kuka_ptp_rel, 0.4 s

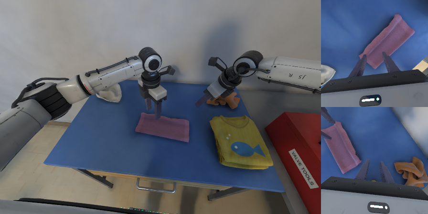R joints 95 40 -105 90 -88 56 4, 572 -146 889, 26 27 -93, 72 -69 0, 39. L joints 72 19 -72 81 71 -99 12, 507 78 867, 0 0 -100, -72 -69 0, 60. Torso joints 350. Base. Head 6 49. Camera 148 8 1316, 66 7 -75, 10 -99 0

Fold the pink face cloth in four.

R: PTP_REL {A1 1.02, A2 0.43, A3 -1.52, A4 0.38, A5 -7.43, A6 -1.30, A7 17.89}
L: PTP_REL {A1 -1.61, A2 -1.76, A3 1.08, A4 2.21, A5 -1.79, A6 -1.38, A7 17.76}
L: GRIP(63.0)
